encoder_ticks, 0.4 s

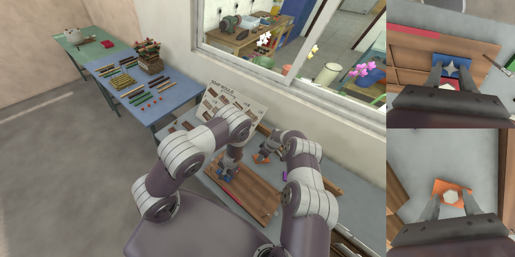R joints -6 74 9 54 0 42 -60, 582 -133 17, 0 0 -100, -91 41 0, 54. L joints -27 39 37 93 -1 11 11, 375 30 35, 1 0 -100, 30 96 0, 41. Torso joints 823. Base. Camera 11 35 835, 55 30 -78, 47 -88 0
1979,2889,2152,2667,2052,2531,1369,54,1741,2488,2469,3106,2033,2169,2174,41,823,0,0,2048

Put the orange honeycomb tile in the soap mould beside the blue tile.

1980,2890,2151,2665,2052,2535,1367,22,1741,2489,2469,3106,2031,2170,2176,31,823,0,0,2048
